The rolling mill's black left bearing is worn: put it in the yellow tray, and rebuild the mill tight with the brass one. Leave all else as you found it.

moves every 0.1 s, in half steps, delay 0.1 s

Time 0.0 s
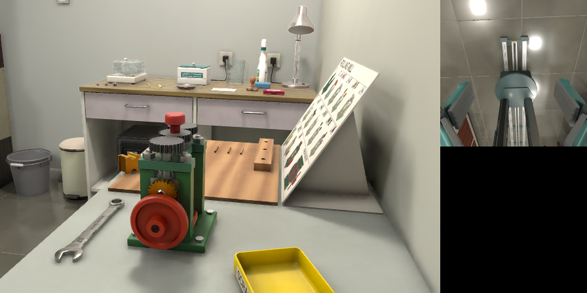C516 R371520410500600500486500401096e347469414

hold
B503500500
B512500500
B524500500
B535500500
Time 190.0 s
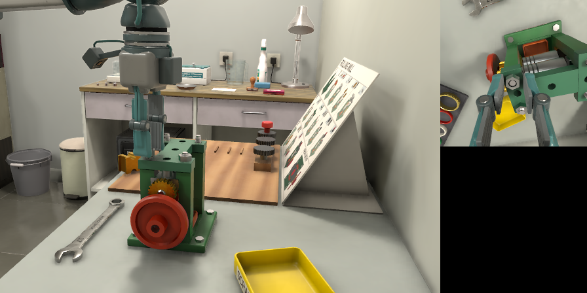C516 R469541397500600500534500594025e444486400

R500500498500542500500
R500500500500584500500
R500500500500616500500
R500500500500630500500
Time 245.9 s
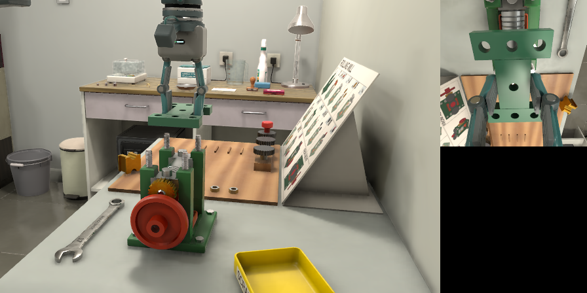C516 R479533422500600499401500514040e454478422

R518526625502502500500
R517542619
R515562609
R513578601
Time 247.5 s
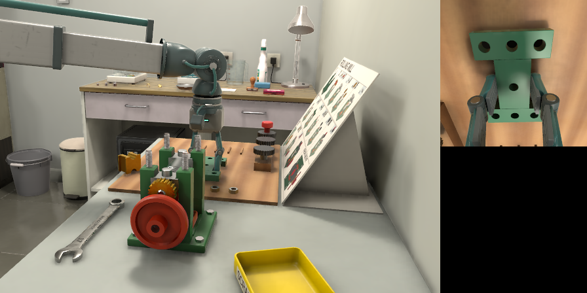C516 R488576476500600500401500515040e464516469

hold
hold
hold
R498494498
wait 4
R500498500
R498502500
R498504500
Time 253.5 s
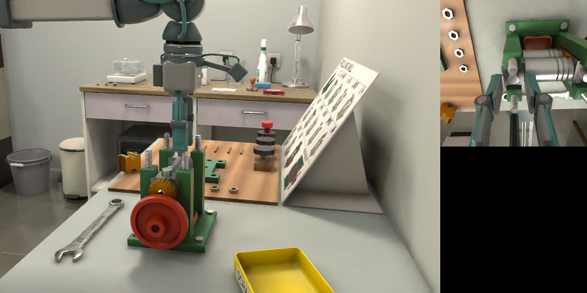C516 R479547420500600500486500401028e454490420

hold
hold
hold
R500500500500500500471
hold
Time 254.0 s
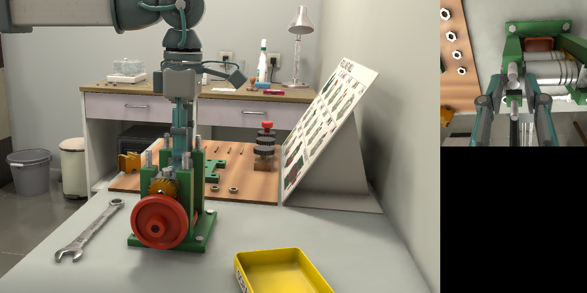C516 R479549420500600500486500401028e454492420

hold
hold
hold
hold
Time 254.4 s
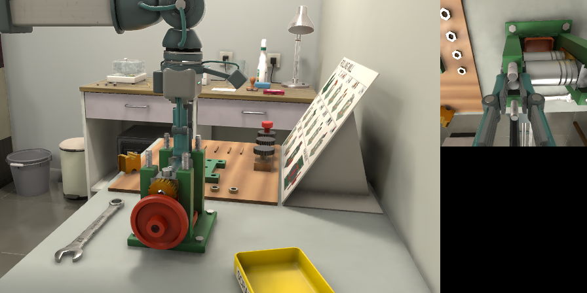C516 R479549420500600500486500401015e454492420

hold
hold
R500486500
R500468500
R500448500
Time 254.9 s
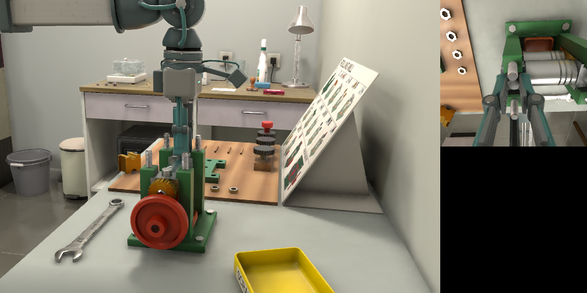C516 R479548420500600500486500401014e454492420

R500434500
R500428500
R497428505
R488434521
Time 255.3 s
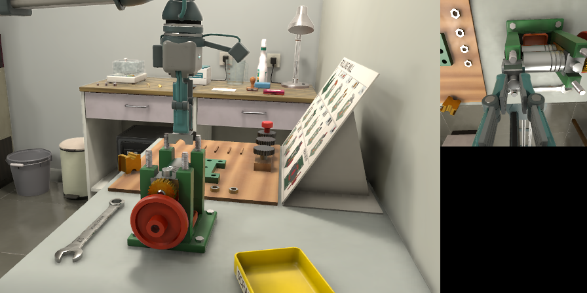C516 R479537420500600500486500401014e454483420

R478448543
R462482568
R454520586
R452558589
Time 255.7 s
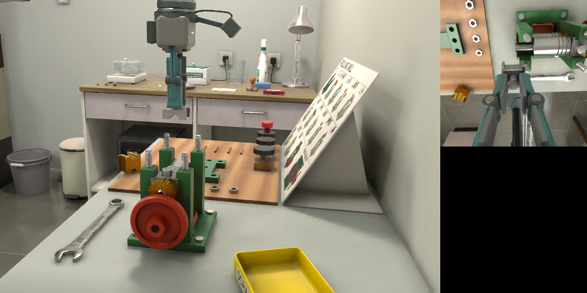C516 R475530428500600500486500401014e451476426

R459582581
R463598570502502500500
R465604564
R467606561
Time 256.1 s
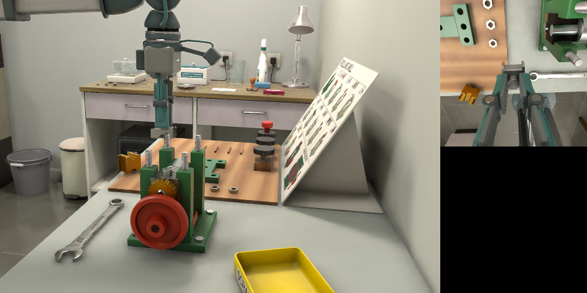C516 R468544442500600500486500401014e444486438

R468604557
R475600548
R482590534
R489570518500500500500
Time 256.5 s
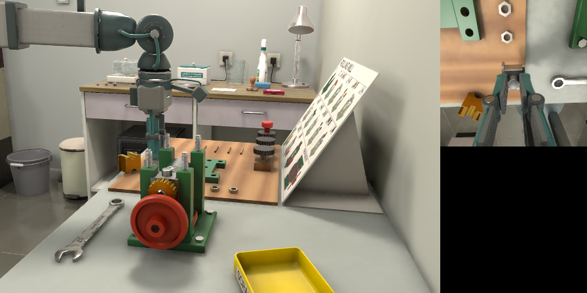C516 R463562451500600500485500401014e438502446

R496550509
R498528502
R500512500
hold
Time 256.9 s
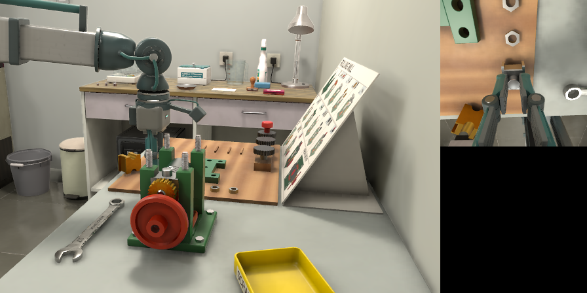C516 R462571453500600500485500401014e437511448

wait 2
R500500500
R500504500
R500508500
R500510500
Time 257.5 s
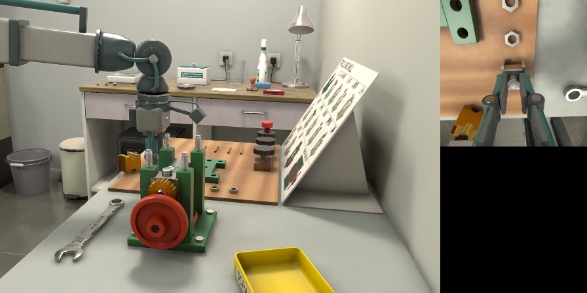C516 R462571453500600500485500401014e437512448

R500508500
hold
R500500500
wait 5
R500500500500500500512
hold
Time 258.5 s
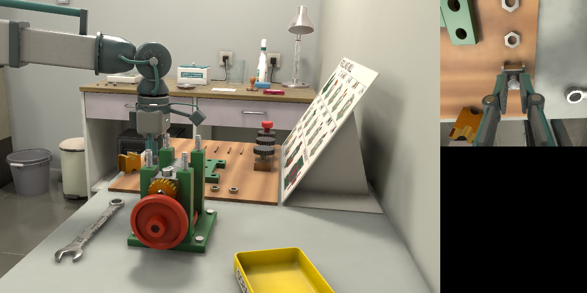C516 R462572453500600500485500401014e437513448

hold
hold
hold
hold
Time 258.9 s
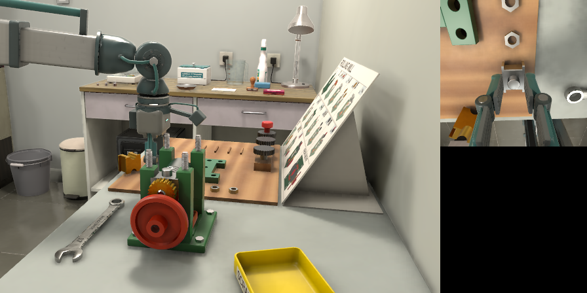C516 R462572453500600500485500401027e437513448

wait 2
R500486500
R500468498
R502440489
R506418477
R510404459
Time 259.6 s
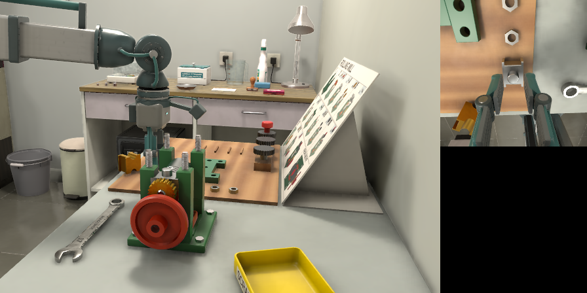C516 R462567453500600500485500401027e437509448

R513398442
R515398432
R518398425
R521410419
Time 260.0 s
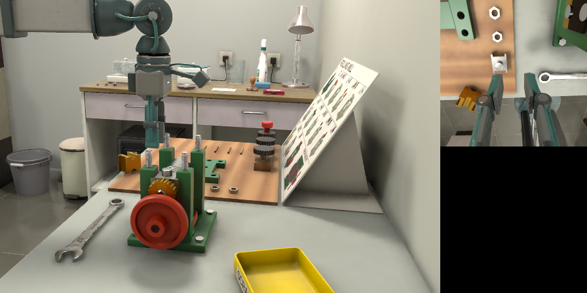C516 R464550444500600500485500401027e439494440

R525424408
R526450393
R529472384
R529490378
